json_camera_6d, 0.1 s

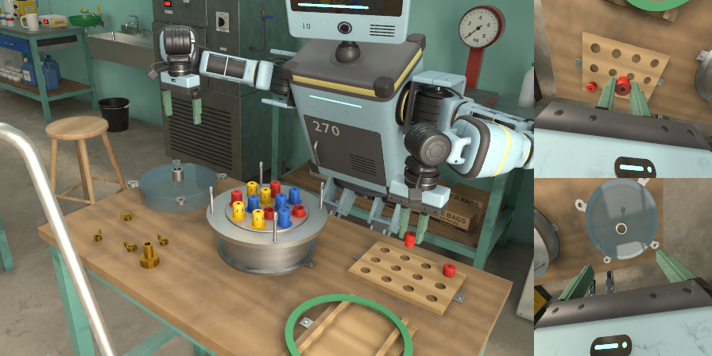R -244 -181 1349, -1 90 43, -79 -28 55, 110. L 310 121 1004, -2 90 43, -80 -28 54, 25. Base. Camera 1522, 1 -90 -43
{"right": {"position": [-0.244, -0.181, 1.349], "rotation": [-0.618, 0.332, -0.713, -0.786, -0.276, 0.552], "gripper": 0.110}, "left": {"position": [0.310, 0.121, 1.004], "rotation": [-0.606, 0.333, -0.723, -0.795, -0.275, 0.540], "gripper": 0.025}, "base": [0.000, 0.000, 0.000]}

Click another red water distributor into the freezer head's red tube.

{"right": {"position": [-0.244, -0.181, 1.349], "rotation": [-0.618, 0.332, -0.713, -0.786, -0.276, 0.553], "gripper": 0.110}, "left": {"position": [0.267, 0.091, 1.008], "rotation": [-0.605, 0.333, -0.723, -0.796, -0.277, 0.539], "gripper": 0.015}, "base": [0.000, 0.000, 0.000]}
